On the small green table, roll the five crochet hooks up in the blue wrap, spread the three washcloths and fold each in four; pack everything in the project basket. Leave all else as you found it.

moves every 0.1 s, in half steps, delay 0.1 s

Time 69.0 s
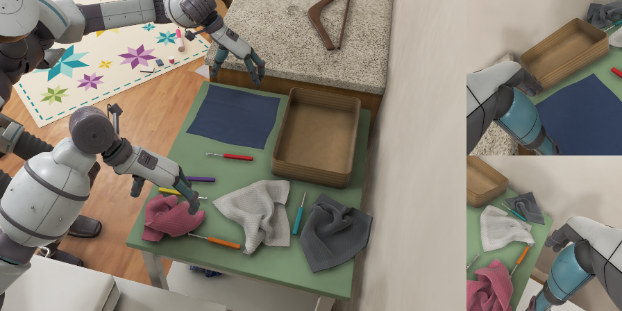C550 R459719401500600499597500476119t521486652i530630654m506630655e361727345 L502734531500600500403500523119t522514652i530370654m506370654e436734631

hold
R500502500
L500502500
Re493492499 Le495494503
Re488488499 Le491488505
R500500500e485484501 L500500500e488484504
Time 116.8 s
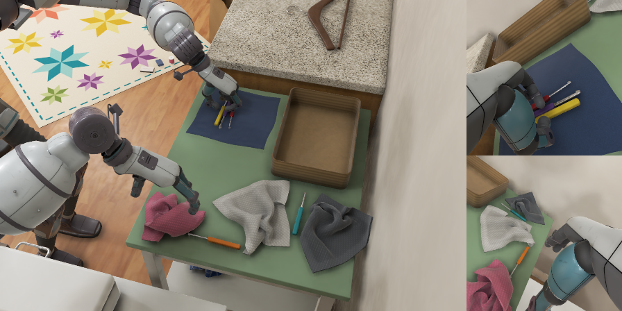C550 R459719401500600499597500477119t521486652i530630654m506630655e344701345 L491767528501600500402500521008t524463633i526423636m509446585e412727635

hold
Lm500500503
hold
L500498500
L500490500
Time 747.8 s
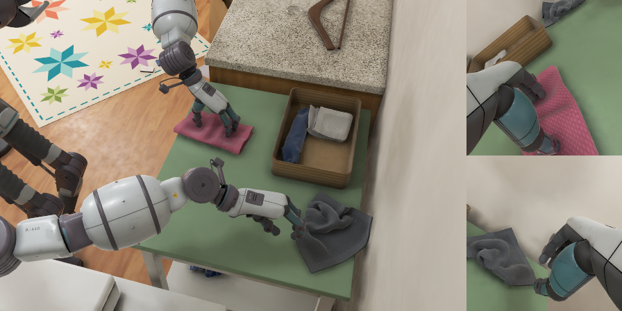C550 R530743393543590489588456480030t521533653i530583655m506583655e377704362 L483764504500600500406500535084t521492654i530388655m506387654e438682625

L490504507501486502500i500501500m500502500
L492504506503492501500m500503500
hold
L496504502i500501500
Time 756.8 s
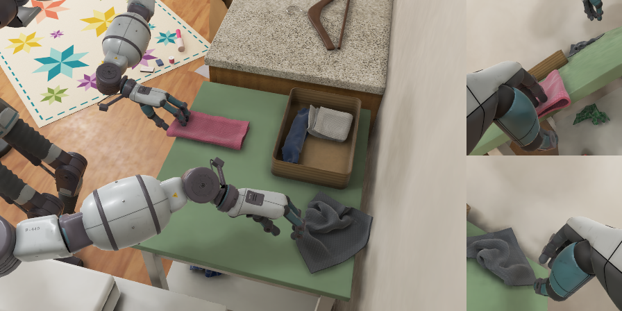C550 R530743393543590489588456480030t521533653i530583655m506583655e377704362 L451770514556582485421558522060t522482653i530402655m506402655e419710638

L507506496492500477500t500497500i500505500m500505500e501520488
L505502497493500483500t500497500i500504500m500504500
L506498499i500505500m500505500
L506496499t500497500i500504500m500505500
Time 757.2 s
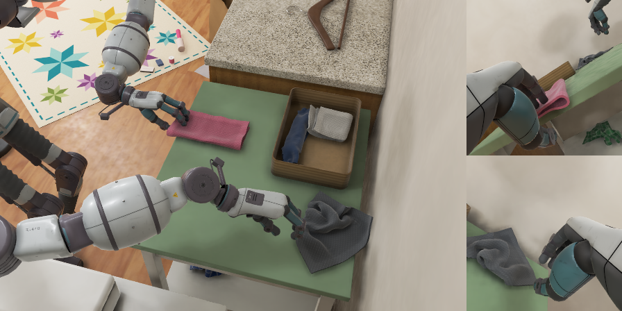C550 R530743393543590489588456480030t521533653i530583655m506583655e377704362 L452771514568570481432571519049t522477653i530407654m506406654e419714636

L506496499t500497500i500504500m500505500
L505496497t500495500i500504500m500505500
L505494497502500504500t500496500i500504500m500505500
L506492499502500508500t500496500i500504500m500505500
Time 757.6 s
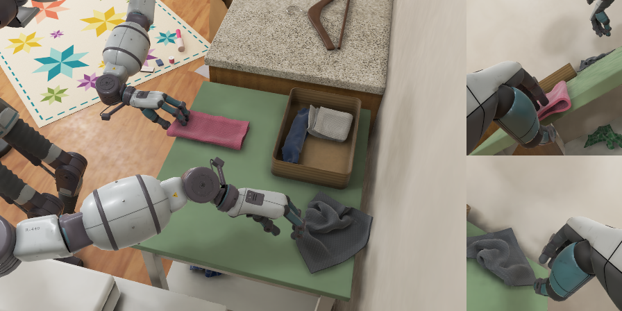C550 R530743393543590489588456480030t521533653i530583655m506583655e377704362 L453770513569570481433572519039t522472653i530412654m506412654e419714636

L508488498504500516500t499497500i500504500m500505500
L508488498508500523500t499495500i500504500m500505500
L510486497510500531500i500504500m500505500e516458505
L512484496510500536500t500495500i500504500m500505500e520452503
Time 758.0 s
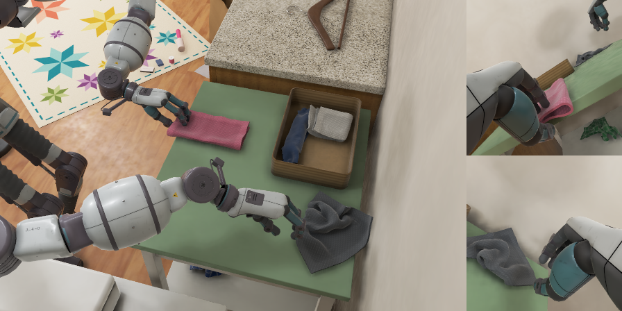C550 R530743393543590489588456480030t521533653i530583655m506583655e377704362 L455768513561577484425563521029t521468653i530417654m506418654e420710637

L512484496510500536500t500496500i500504500m500505500e519452501
L512486498508500532500t500495500i500504500m500505500e516458500
L512488498507500526500t500496500i500504500m500505500
L512492496505500518500t500496500i500504500m500504500
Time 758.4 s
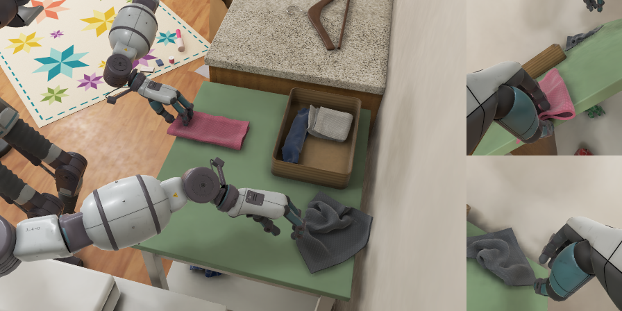C550 R530743393543590489588456480030t521533653i530583655m506583655e377704362 L456766513541591489412542524018t521462653i530423654m506424654e424701637

Lt500496500i500504500
L502498499t500496500i500504500
L500500500501500502500t501493498i500504499m500503499
Lt501485495i500509497m500506498
